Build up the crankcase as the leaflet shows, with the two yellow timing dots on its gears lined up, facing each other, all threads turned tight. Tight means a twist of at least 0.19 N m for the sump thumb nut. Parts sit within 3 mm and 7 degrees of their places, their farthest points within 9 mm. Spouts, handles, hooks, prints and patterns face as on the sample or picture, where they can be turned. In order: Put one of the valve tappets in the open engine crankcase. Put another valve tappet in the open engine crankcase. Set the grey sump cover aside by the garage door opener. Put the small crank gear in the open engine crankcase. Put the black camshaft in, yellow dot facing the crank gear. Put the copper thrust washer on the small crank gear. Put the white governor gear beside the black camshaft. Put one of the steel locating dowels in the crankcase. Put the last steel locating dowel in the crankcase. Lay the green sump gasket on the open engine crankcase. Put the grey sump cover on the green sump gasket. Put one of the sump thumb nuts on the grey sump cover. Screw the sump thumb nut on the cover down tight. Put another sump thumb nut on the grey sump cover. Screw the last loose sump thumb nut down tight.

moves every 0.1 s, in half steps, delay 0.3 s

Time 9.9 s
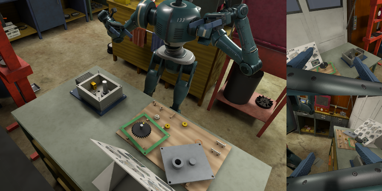C544 R475636521567525430442459429110e452680605 L557590453409518463471536589110e644644461

hold
R500494500 L500496500
R500482500e500482500 L500482500e500482500
R500466500e502466500 L500466500e500466500
R500452500e498454500 L500452500e500452500
R500448500e494452497 L500448500e502446498
R500452500e496454500 L500450500e502450498
R500456500e498456500 L500454500e500454500
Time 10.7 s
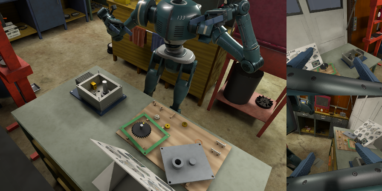C544 R475629521567525430442459429110e452673605 L557584453409518463471536589110e644638461

R500458500e500458500 L500460500e500460500
R500462500e502460500 L500462500e500462500
R500472500e510468503 L500472500e498474502
Re512482503 L500486500
hold
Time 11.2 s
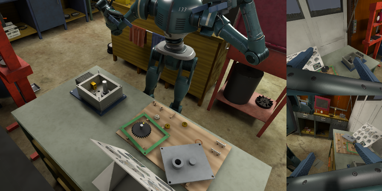C544 R475617521567525431442459429110e451661605 L557572453409518463471536589110e644625461

hold
R500498500
hold
B501500499
B506500491
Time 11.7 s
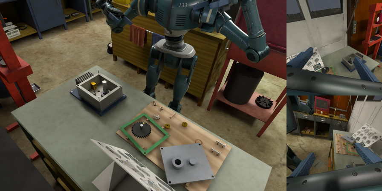C544 R475615521567525430442459429110e452659605 L557570453409518463471536589110e644624461

B516498475
B528497458
B538496444
B544495436
B545494433
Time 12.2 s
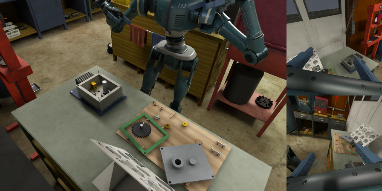C544 R469615522562525426438459433110e452659607 L547570449407518469477536591110e633624451

B543494436
B537495444
B528497458
B516498475
hold
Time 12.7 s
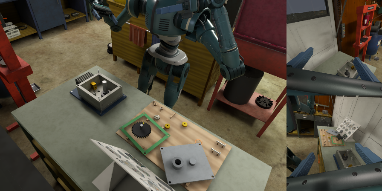C544 R446615525544525414424459449110e450659613 L505570437402519492499536593110e591624419

hold
hold
hold
hold
hold
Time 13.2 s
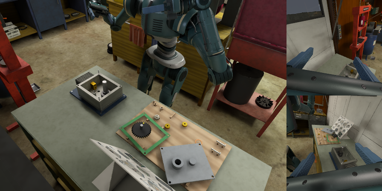C544 R443615527540525412422459453110e450659614 L498570436402518496503536593110e582624414

hold
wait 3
L497504496496500498500
L491510489493498493500
L488518480491498489500
L487524472488498484500e516480502
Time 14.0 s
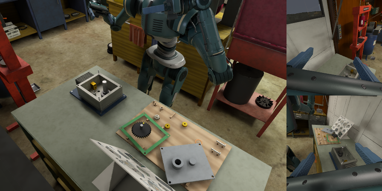C544 R443615527540525412422459453110e450659614 L497570436402518496503536593110e582624414

L484530466484496480500e522476501
L485538458481496475500e524472501
L486548446479496473500e526470505
L490556436478494469500e530470506
L499564427476494465500e531466508
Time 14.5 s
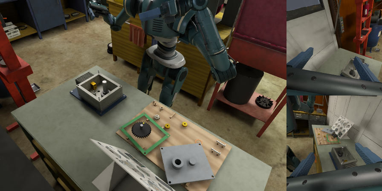C544 R443615527540525412422459453110e450659614 L494576429405531491506546589110e586619414

L510572419477494461500e535464510
L523580408477494459500e538466515
L538586402477494455500e538468515
L557592398480494453500e542470519
L577596397484494452500e544474521
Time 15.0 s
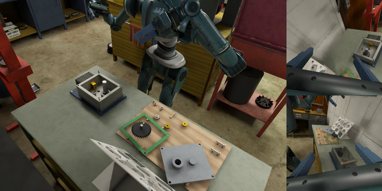C544 R443615527540525412422459453110e450659614 L493593411420556478520560578110e595611417

L595600399488496450500e545476528
L615600403492496451500e545476530
L632598413496496451500e544478534
Re496502501 L644596427500496454500e542484533
L652594442504498454500e542490533
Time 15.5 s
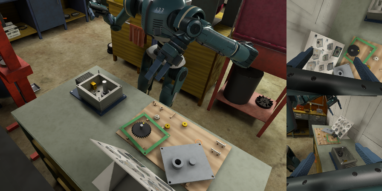C544 R443615527540525412422459453110e450659614 L512618383451580465544557569110e607603424

L665592452507498457500e542490537
L665590470511498459500e540496537
L653578488512498465500e532496534
L643570499514498469500e530498534
L630562510515498474500e525500529
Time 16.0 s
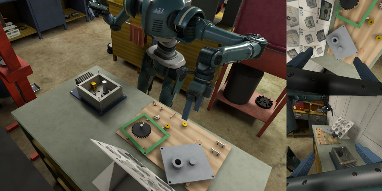C544 R443615527540525412422459453110e450659614 L551643366488593466561534571110e618600433

L615554516515500478500e521506525
L597546518514500482500e517506522
L576536517512500487500e514504518
L556526517509500491500
L537516513507500495500
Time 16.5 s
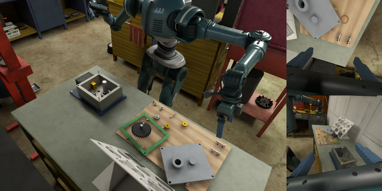C544 R443615527540525412422459453110e450659614 L586660367512597478567508574110e625601441

L517508506
L504502500500500498500
hold
hold
hold
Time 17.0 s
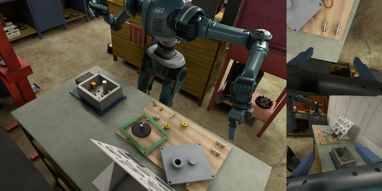C544 R443615527540525412422459453110e451659614 L597665370518597485567500574110e626600444

L500510500500500500460
L500524500500500500460
L500538500500498500460
L500546500500498500460
L502550500500500500460
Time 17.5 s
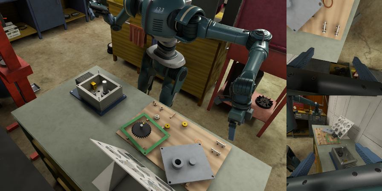C544 R443615527540525412422459453110e450659614 L597668370518597484567499574096e626600443

L500550500500500500460
L500548500500500500460e493506491
L500548500500500500465e493512489
L500548500
L498548500
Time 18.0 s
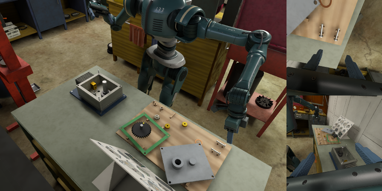C544 R443615527540525412422459453110e450659614 L597681371518597485566499575053e624601440

L502542502
L500530500
L500516500
hold
hold
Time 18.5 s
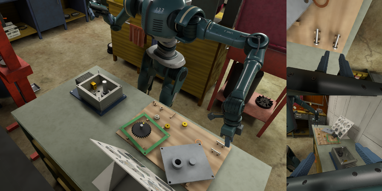C544 R443615527540525412422459453110e450659614 L597692371518597485566499575027e621602437

hold
L498510498
L496522498500502500500
L498526500
L500524500
L500514500
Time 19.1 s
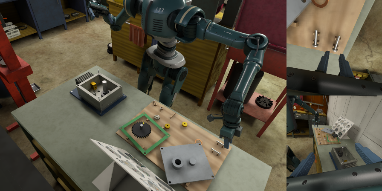C544 R443615527540525412422459453110e450659614 L597695371518597485567499574027e620603436

hold
hold
L500500500500500500497
L500500500500500500496
L500500500500500500497
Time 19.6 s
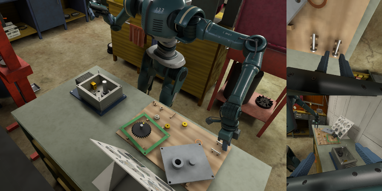C544 R443615527540525412422459453110e450659614 L597698371518597485567499574027e619603434

hold
L500500500500500500497
hold
L500500500500500500497
hold
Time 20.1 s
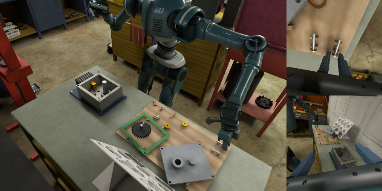C544 R443615527540525412422459453110e450659614 L597698371518597485567499574018e619603434

L500500500500500500497
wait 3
L500484500
L496468501498500500500
L476450511492502503500
L453442522487502506500
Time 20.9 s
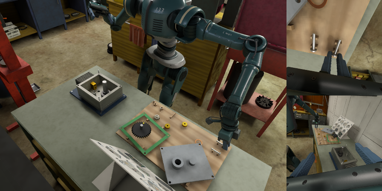C544 R443615527540525412422459453110e450659614 L597698371518597485567499574015e619603435

L425450533483502510500e526494533
L408464541480502514500e517498524
L400474546478502513500e514500518
L397478548476504513500
L397478548476504515500
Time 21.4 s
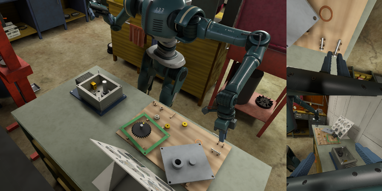C544 R443615527540525412422459453110e450659614 L585685376512596474568511573014e625601442

L399478548478502515500
L399478548478502513500
L397478548478502511500
L397478548480502512500
L397478548483502510500
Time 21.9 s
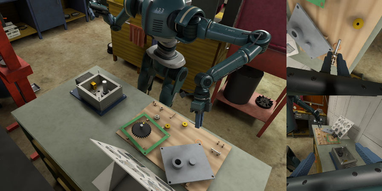C544 R443615527540525412422459453110e450659614 L558678389499589454567535566014e624602440

L399478550485502508500
L401478550489502509500
L401478550491502507500e396520431
L401478550494500503500
L401478552
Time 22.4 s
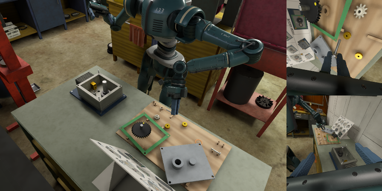C544 R443615527540525412422459453110e450659614 L531672403490579440564552557014e607607423

L401480554
L401480554504500499500
L403482555506500497500e363504485
L403482555511500495500e365496500
L402480557513498496500e372484509
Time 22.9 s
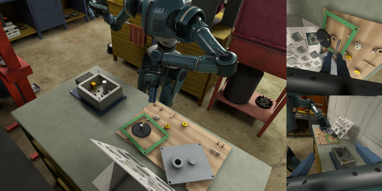C544 R443615527540525412422459453110e450659614 L506666417488577437562555555014e572612410

L402482559517498494500e377460517
L404482559519498492500e382452526
L404480559520498488500e391448537
L404480559522498489500e398468544
Re498502500 L404484559524498489500e408488547
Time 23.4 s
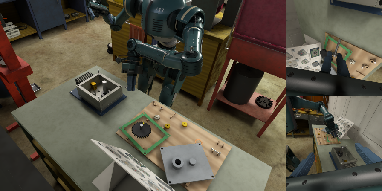C544 R443615527540525412422459453110e450659614 L480662431493583445564545562014e538605413

L406490559526498489500
L404498557524496487500
L409512555524496487500
L430548546524498489500
L454580531522498489500
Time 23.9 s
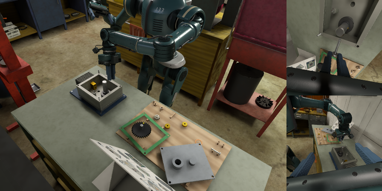C544 R443615527540525412422459453110e450659614 L455658447505593463567524571014e513601427

L478600515517496490500
L493600505513498494500
L502578498506498497500
L502550498502500500500
L500524498
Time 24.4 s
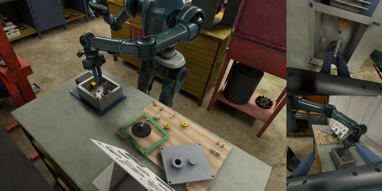C544 R443615527540525412422459453110e450659614 L441674457518597482566502575014e501614439

hold
hold
hold
L502512500500498500500
L502524502
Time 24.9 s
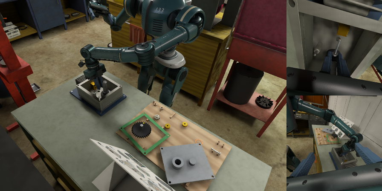C544 R443615527540525412422459453110e450659614 L441684457518597484566500575014e502617440

L504538502500498500500
L502540502
L498530504498498500500
L493514507
L488504513
L484502514
